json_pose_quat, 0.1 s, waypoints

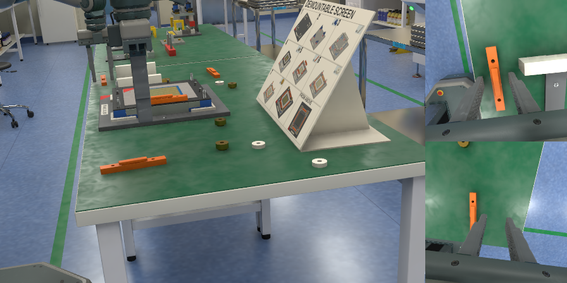R 480 -450 130, 0 0 -100, 0 -100 0, 37. L 385 474 16, 0 0 -100, 100 4 0, 48. Base. Camera 449 -1375 385, 15 93 -33, 98 -19 -7
{"right": {"position": [0.480, -0.450, 0.130], "rotation": [0.001, -1.000, 0.001, 0.000], "gripper": 0.037}, "left": {"position": [0.385, 0.474, 0.016], "rotation": [0.002, -0.694, -0.720, 0.000], "gripper": 0.048}, "base": [0.000, 0.000, 0.000]}

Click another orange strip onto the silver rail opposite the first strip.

{"right": {"rotation": [0.000, -1.000, 0.009, -0.001]}, "left": {"gripper": 0.000}}
